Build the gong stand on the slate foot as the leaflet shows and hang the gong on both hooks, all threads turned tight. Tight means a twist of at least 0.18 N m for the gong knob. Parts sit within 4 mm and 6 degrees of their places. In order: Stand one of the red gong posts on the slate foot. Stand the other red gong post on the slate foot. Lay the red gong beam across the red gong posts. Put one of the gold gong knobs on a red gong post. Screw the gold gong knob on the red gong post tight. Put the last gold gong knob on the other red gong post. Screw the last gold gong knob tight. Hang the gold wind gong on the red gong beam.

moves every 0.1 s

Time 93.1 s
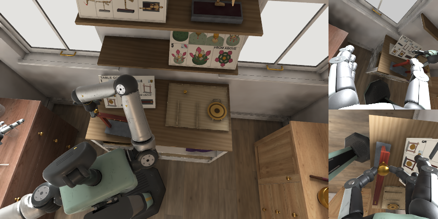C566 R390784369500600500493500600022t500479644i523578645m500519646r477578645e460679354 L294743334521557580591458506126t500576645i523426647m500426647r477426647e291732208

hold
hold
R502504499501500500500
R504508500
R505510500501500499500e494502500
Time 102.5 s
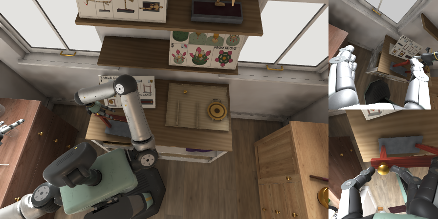C566 R391791369501600500600499494037t500472645i523603629m500527647r477601631e459682356 L294743333521557580591458506126t500576645i523426647m500426647r477426647e291732208

R502499499500447500500e500502502
R501499499500447500500
R501500500500448500500e499502502
R501499500501447500500
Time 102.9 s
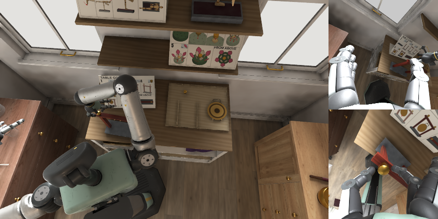C566 R391791369501600500574500568037t500472645i523603629m500527647r477601631e458682356 L294743334521557580591458506126t500576645i523426647m500426647r477426647e291732208

R502499499500451500500t500501500m500498500r500502498e500502502
R502499499500470500500t500505500m500495500
R502500499500489501500t500508500m500492500
Rt500505500m500495500
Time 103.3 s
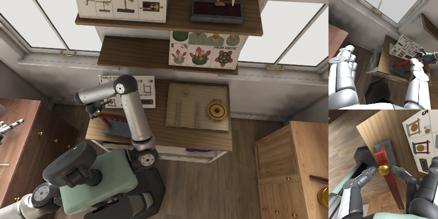C566 R391791369500600500544500590028t500476645i523603629m500521647r477600631e459682356 L294743334521557580591458506126t500576645i523426647m500426647r477426647e291732208

Rt500505500m500495500
Rt500504499i500499501m500493498r500502498
Rt500515495i500495504m500476490r500499500
Rt500525488i500494505m500462479r500497503
R502499500500504500500t500529486i500494505m500459475r500494504
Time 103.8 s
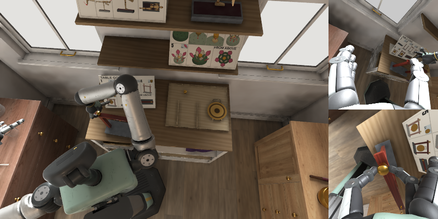C566 R391791369500600500545500589022t500479644i523598633m500518646r477597634e459682356 L294743334521557580591458506126t500576645i523426647m500426647r477426647e291732208

R502499500500522500500t500530485i500494505m500459475r500494504
R501499500500542500500t500529486i500494505r500494504
R501499499500551500500i500493505r500493504
R501498499499553501500t500528486i500493504r500493504
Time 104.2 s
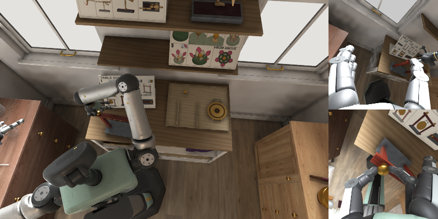C566 R391791369501600501588499548021t500479644i523591639m500518646r477589639e460685359 L294743334521557580591458506126t500576645i523426647m500426647r477426647e291732208

R502498499499553501500i500495503r500493504
R502499499500554500500i500494503r500493504
R501499499500553500500i500493504r500493504e500510507
R501498499500553500500
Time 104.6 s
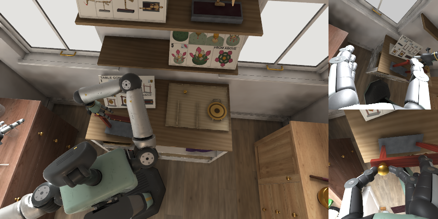C566 R392791369500600500595500470021t500479644i523583643m500518646r477581644e462691363 L294743334521557580591458506126t500576645i523426647m500426647r477426647e291732208

R501498499500554500500i500495503r500496502
R501499500500553501500
R502499500500553501500e502510506
R502498499499552501500
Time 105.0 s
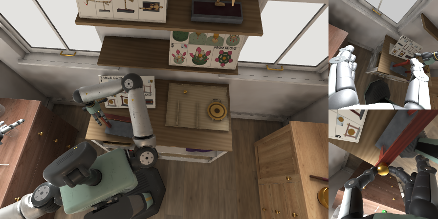C566 R391792369500600500544500410021t500479644i523580645m500518646r477578645e463695367 L294743334521557580591458506126t500576645i523426647m500426647r477426647e291732208

R502498499500552500500e499503502
R502499499500553500500e497498499
R501499499500554500500
R501498499500553500500e498500499
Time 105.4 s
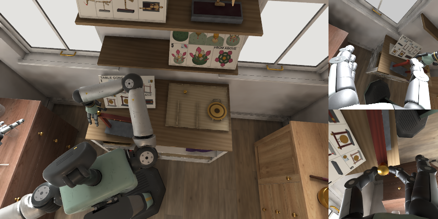C566 R391792369500600500467500405021t500479644i523580645m500518646r477578645e463697368 L294743333521557580591458506126t500576645i523426647m500426647r477426647e291732207

R502499500500552501500e499499499
R502499500500554501500e499502501
R502498499499553500500e498499499
R502498499499553500500
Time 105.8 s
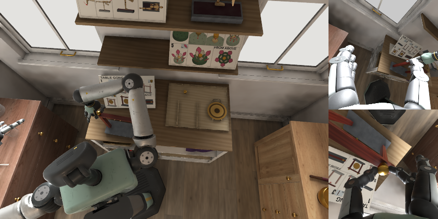C566 R392792369500600500409500458021t500479644i523580645m500518646r477578645e463697367 L294743334521557580591458506126t500576645i523426647m500426647r477426647e291732208

R501498499500552500500e498500500
R501499499500552500500e498497498
R502499499500554500500
R502498499500553500500e499500500
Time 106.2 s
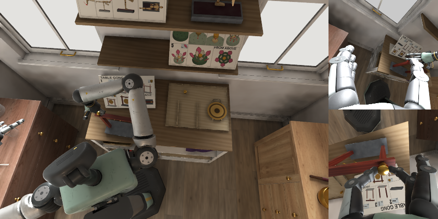C566 R391792369500600500407500536021t500480644i523580645m500518646r477578645e463697368 L294743333521557580591458506126t500576645i523426647m500426647r477426647e291732208

R502498500500553501500e499498499
R502499499500549501500
R502499499500531500500
R502499499500511500500
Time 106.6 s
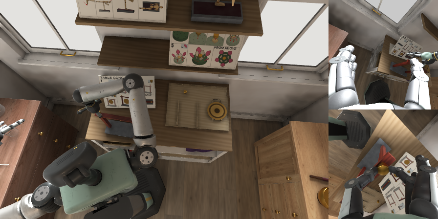C566 R392792369500600500440500580021t500480644i523580645m500518646r477578645e463698368 L294743334521557580591458506126t500576645i523426647m500426647r477426647e291732208

R501498499500502500500
hold
Rt500522490m500467483
Rt500508498m500488496
Rt500499500m500500501
Rm500501500
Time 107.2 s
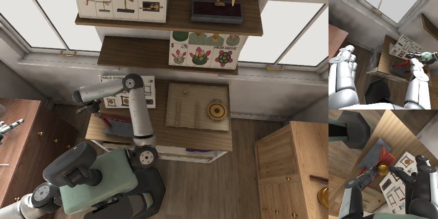C566 R391791369500600500441500581024t500478645i523580645m500520647r477578645e463698368 L294743334521557580591458506126t500576645i523426647m500426647r477426647e291732207

hold
Rt500500499m500500499
Rt500497499m500501499
Rm500502499
Rt500497500
Ri500507496m500502500r500507496
R502500500500496500500t500497501i500513493m500503501r500514492
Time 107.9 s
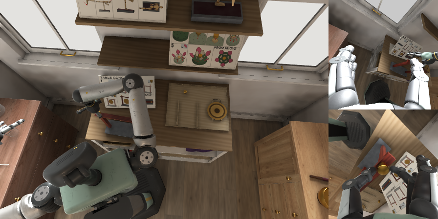C566 R391791369500600500440500580031t500474644i523583643m500523646r477581644e463698368 L294743334521557580591458506126t500576645i523426647m500426647r477426647e291732208

R501500500500478500500i500517489m500504501r500514492e498495497
R501499499500458500500i500515489r500513491
R502499499500448500500i500509493r500512491
R502500499501447500500t500499500i500507494r500510493e497489493
